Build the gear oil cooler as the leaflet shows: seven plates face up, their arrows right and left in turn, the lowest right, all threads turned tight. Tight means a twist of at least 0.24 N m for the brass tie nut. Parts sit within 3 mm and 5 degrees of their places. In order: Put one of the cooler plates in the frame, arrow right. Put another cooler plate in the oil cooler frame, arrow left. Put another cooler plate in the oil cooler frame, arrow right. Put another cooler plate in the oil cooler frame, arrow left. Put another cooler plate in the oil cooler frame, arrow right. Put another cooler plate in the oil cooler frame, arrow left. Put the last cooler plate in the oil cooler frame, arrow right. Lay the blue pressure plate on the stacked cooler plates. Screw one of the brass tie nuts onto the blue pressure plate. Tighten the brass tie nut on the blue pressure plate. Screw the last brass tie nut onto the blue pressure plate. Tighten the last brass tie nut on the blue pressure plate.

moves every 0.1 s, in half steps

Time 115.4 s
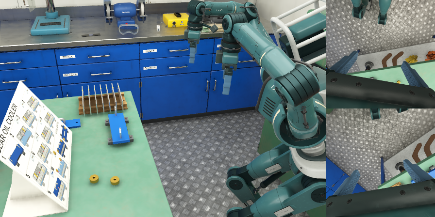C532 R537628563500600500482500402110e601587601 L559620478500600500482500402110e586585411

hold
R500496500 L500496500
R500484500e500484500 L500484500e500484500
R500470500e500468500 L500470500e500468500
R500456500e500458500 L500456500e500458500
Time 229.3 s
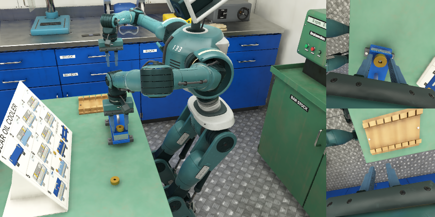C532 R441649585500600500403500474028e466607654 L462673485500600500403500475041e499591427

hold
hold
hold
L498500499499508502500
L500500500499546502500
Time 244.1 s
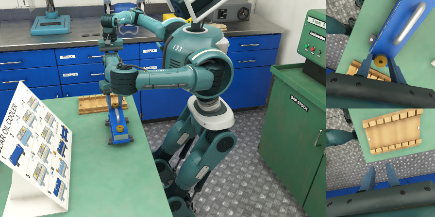C532 R441649585500600500403500474028e466607654 L451673528500600500417500444041e473606457

L500500500500410500500
L500498500500390500500e501486503
L500498500500386500500
L500500500500386500500
L500502500500386500500
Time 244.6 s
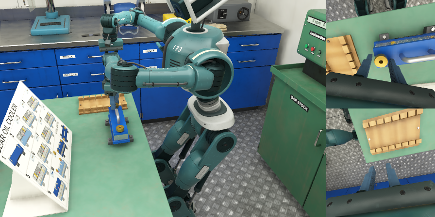C532 R441649585500600500403500474028e466607654 L451673528500600500497500400041e473604458

L500500500500386500500
L500498500502386501500
L500500500502386501500e502486501
L500500500500386500500
L500500500500386500500
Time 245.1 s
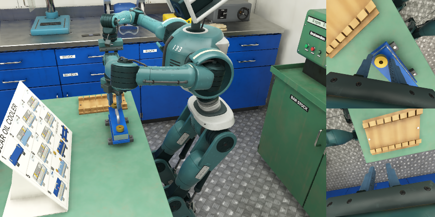C532 R441649585500600500403500474028e466607654 L451673528500600500586500448041e473602458

L500500500500386500500
L501500498500386500500
L500500500500386500500e501486503
L500500500500386500500
L500500500500386500500
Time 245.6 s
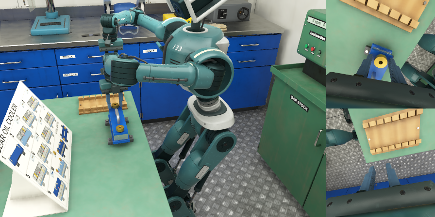C532 R441649585500600500403500474028e466606654 L451673528500600500587500549041e473599459

L500500500500386500500e503484503
L500500500500384500500
L500500500500384500500
L498498499500386500500
L501500498500386500500e504478506
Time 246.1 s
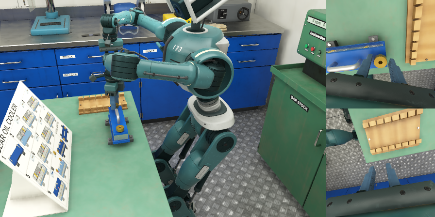C532 R441649585500600500403500474028e466607654 L451673527500600500500500600041e474595460

L500500500500386500500
L500500500500386500500
L500500500500386500500
L501500498500386500500
L500500500500394500500
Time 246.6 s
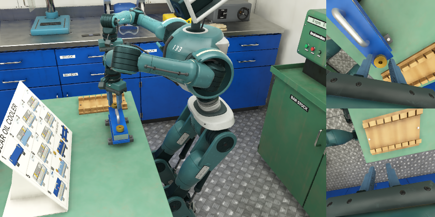C532 R441649585500600500403500474028e466607654 L451673527500600500413500549041e475590462

L500498500500432500500
L500500500
hold
hold
L500500500500500500460
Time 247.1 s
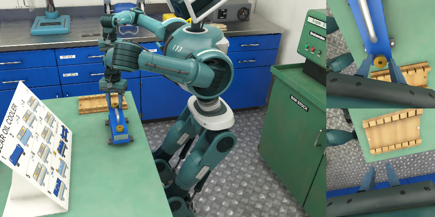C532 R441649585500600500403500474028e466607654 L451673527500600500402500521041e475589463

hold
hold
hold
L500500500500508500500
L500500500500548500500
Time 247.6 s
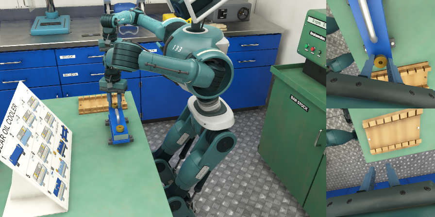C532 R441649585500600500403500474028e466607654 L451673527500600500403500523031e475589463

L500500500500590500500
L500500500500612500500
L500500500500616500500e498516490
L500500500500616500500
L500500500500616500500
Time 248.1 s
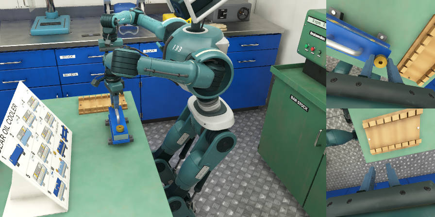C532 R441649585500600500403500474028e466607654 L451673527500600500463500593031e474593461

L500500500500616500500
L500500500500616500500
L500500500500616500500
L500500500500616500500e499508497
L501500498500616500500
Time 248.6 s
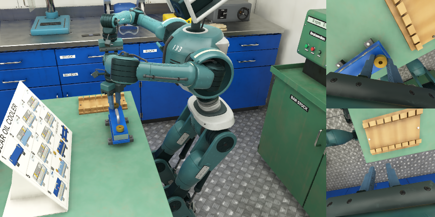C532 R441649585500600500403500474028e466607654 L451673528500600500564500577031e474598459

L501500498500616500500
L501500498500618500500
L499500497500616500500
L499500497500616500500
L499500497500616500500
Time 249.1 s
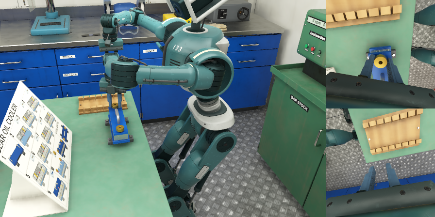C532 R441649585500600500403500474028e466607654 L451673528500600500598500481031e473602458

L498500499500616500500
L498500499500616500500e499502502
L498500499499616502500
L498500499499616502500
L498500499500616500500
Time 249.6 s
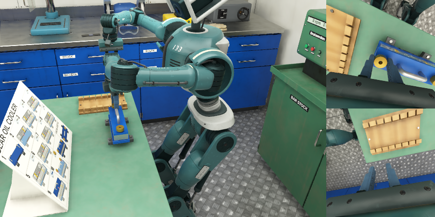C532 R441649585500600500403500474028e466607654 L451673527500600500530500405031e473604457

L498500499500616500500
L498500499500616500500
L497500501500616500500
L497500501500616500500
L497500501500608500500
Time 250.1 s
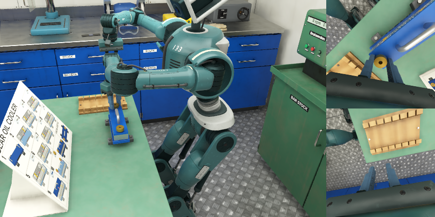C532 R441649585500600500403500474028e466607654 L451673527500600500431500428031e473607457

L497500501500568500500
L497500501500526500500
hold
hold
L497500501502498501510
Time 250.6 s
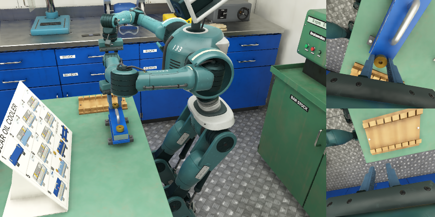C532 R441649585500600500403500474028e466607654 L451673527500600500412500453031e473607457

hold
L499500502500500500500
L502500501
L502500501500492500500
L500500500500450500500e500488504
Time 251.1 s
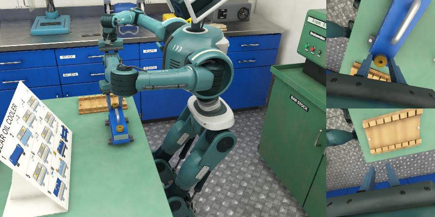C532 R441649585500600500403500474028e466607654 L451673527500600500413500451041e473607457

L500500500500406500500
L500500500500384500500
L500500500500380500500
L500500500500380500500
L500500500500380500500
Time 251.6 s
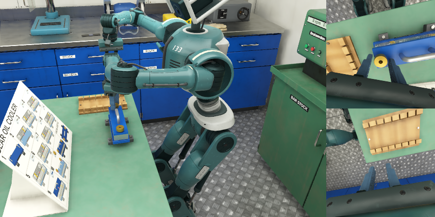C532 R441649585500600500403500474028e466607654 L451673527500600500494500400041e473605457

L500500500500380500500e501490498
L500500500502380501500
L500500500502380501500
L500500500501380498500e502488501
L500500500501382498500
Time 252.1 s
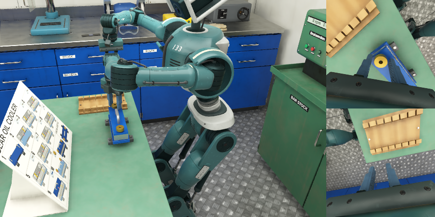C532 R441649585500600500403500474028e466607654 L451673527500600500587500450041e473602458

L500500500500380500500
L500500500500380500500
L500500500500380500500e501482507
L500500500500380500500
L500500500500380500500
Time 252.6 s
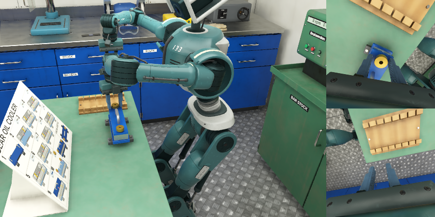C532 R441649585500600500403500474028e466607654 L451673527500600500583500555041e474599459

L500500500500380500500
L500500500500382500500
L500500500500380500500
L500500500500380500500e502478510
L500500500500380500500
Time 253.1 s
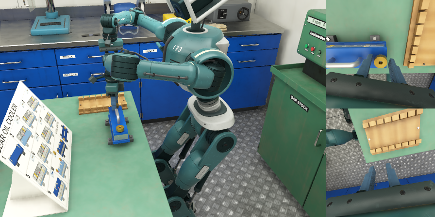C532 R441649585500600500403500474028e466607654 L451673527500600500488500599041e474595460

L500498500500382500500
L500500500500380500500
L500500500500380500500
L500500500500380500500
L500500500500388500500
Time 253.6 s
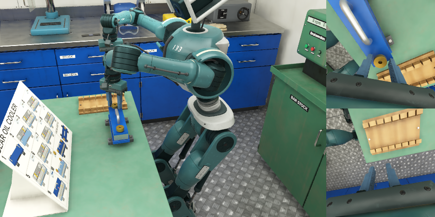C532 R441649585500600500403500474028e466607654 L451673528500600500406500534041e475590462

L500500500500430500500
L500500500500474500500
hold
hold
L500500500500502500460
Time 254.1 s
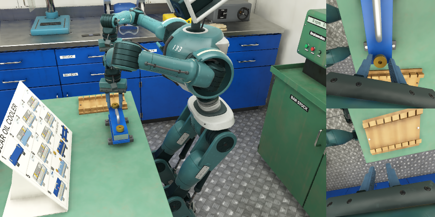C532 R441649585500600500403500474028e466607654 L451673527500600500400500502041e475588463

hold
hold
hold
L498500499500508500500
L498500499500548500500
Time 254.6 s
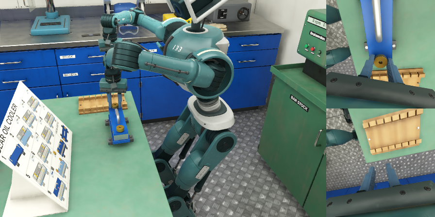C532 R441649585500600500403500474028e466607654 L451673527500600500400500505031e475589463

L498500499500592500500
L498500499500616500500e497516492
L498500499500620500500
L498500499500620500500
L498500499500620500500
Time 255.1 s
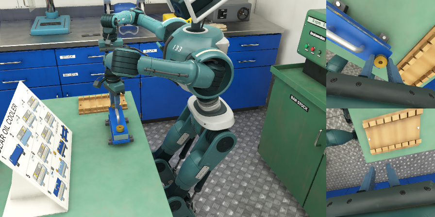C532 R441649585500600500403500474028e466607654 L451673527500600500440500580031e474593461

L498500499500620500500
L498500499500620500500
L498500499500620500500
L498500499500620500500
L498500499500620500500
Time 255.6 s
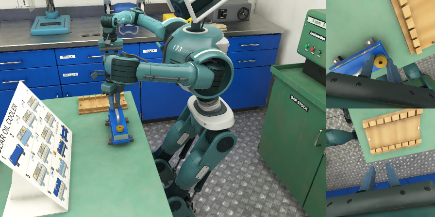C532 R441649585500600500403500474028e466607654 L451673528500600500555500584031e474599459

L498500499500618500500e500508496
L498500499500620500500
L498500499500620500500
L498500499499620502500
L498500499499620502500
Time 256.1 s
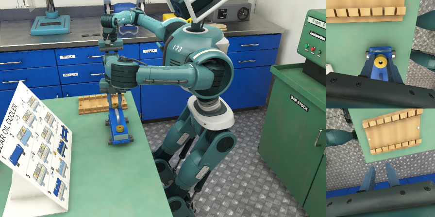C532 R441649585500600500403500474028e466607654 L451673528500600500599500489031e473602458

L498500499500620500500
L498500499500620500500
L498500499500620500500e500502500
L498500499500620500500
L498500499500620500500
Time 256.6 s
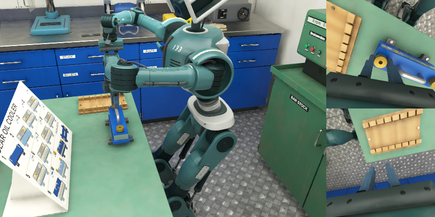C532 R441649585500600500403500474028e466607654 L451673527500600500534500406031e473604457

L498500499500620500500
L497500501500620500500
L497500501502620501500
L497500501502620501500
L497500501500612500500
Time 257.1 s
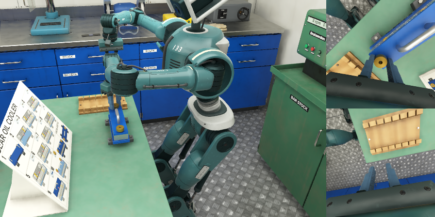C532 R441649585500600500403500474028e466607654 L451673527500600500431500427031e473607457

L497500501500570500500
L497500501502526501500
hold
hold
L497500501500498500510
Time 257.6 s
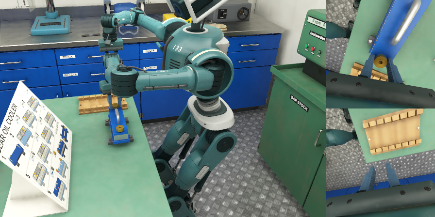C532 R441649585500600500403500474028e466607654 L451673527500600500412500453031e473608457

hold
hold
L502500501
L502500501500492500500e501494498
L500500500500452500500e501492498
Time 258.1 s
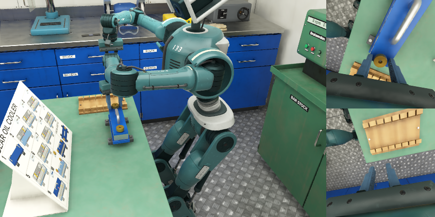C532 R441649585500600500403500474028e466607654 L451673527500600500413500450041e473607457

L500500500500406500500
L500500500500384500500
L500500500500382500500e501486503
L500500500502382501500
L500500500500380500500
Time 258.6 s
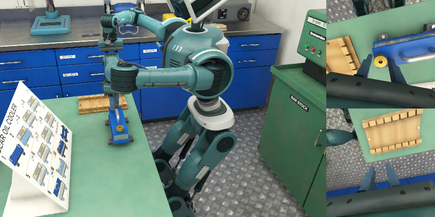C532 R441649585500600500403500474028e466607654 L451673527500600500494500400041e473605457

L502500501500380500500
L500500500500380500500
L500500500502380501500
L500500500500380500500e501488503
L500500500500380500500
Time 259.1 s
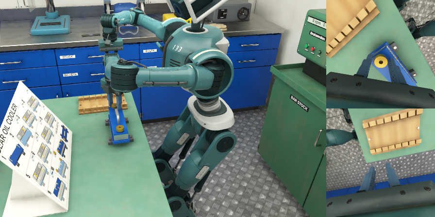C532 R441649585500600500403500474028e466607654 L451673527500600500587500450041e473603458

L500498500500380500500
L500500500502382501500
L500500500500380500500e501486503
L500500500500380500500
L500500500500380500500
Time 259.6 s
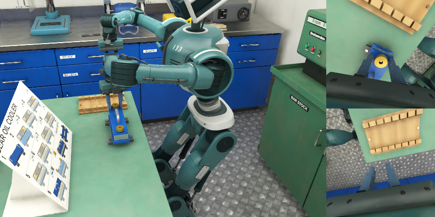C532 R441649585500600500403500474028e466607654 L451673527500600500583500555041e473600459

L500500500500380500500e502484505
L500500500500380500500
L500500500500380500500
L500500500500380500500
L500500500500382500500e502482505
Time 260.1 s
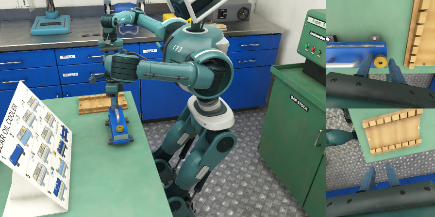C532 R441649585500600500403500474028e466607654 L451673527500600500488500599041e474596460

L500500500500382500500
L500500500500380500500
L500500500500380500500e505476509
L500500500500380500500
L500500500500388500500
